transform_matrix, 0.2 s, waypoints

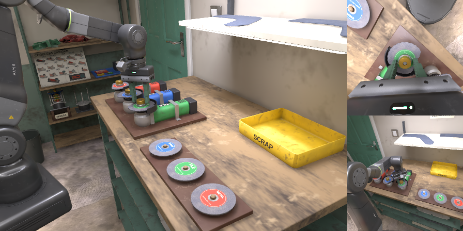R 500 -118 121, 0 0 -100, -43 90 0, 41. Base. Camera -54 -884 474, 62 67 -42, 71 -70 -7
matrix: -0.902 -0.432 0.000 0.500 -0.432 0.902 0.000 -0.118 0.000 0.000 -1.000 0.121; gripper: 0.041
base: 0.000 0.000 0.000

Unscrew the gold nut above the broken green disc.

matrix: -0.999 0.033 -0.001 0.500 0.033 0.999 0.000 -0.119 0.001 0.000 -1.000 0.122
